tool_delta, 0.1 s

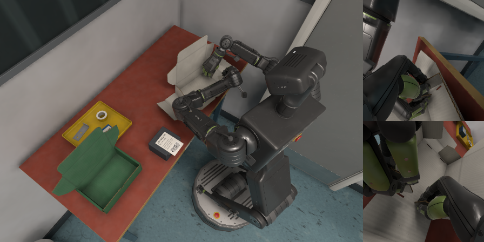R 208 1061 952, 3 99 15, -72 13 -68, 0, tips 16 39 124, 20 52 125, 4 51 125, -13 50 121, -27 48 109. L 285 1018 883, -40 83 39, -69 1 -72, 0, tips 16 -38 124, 20 -50 125, 5 -51 124, -12 -51 121, -27 -48 109. Base. Camera 1969, 3 86 51, 100 -3 0

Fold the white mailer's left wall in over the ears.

R502499503500501500500t503522491i500490496m500493496r501498499l500500500 L487501515499499500500t500478491i500512496m500504498r500502499l501500500 B500500500
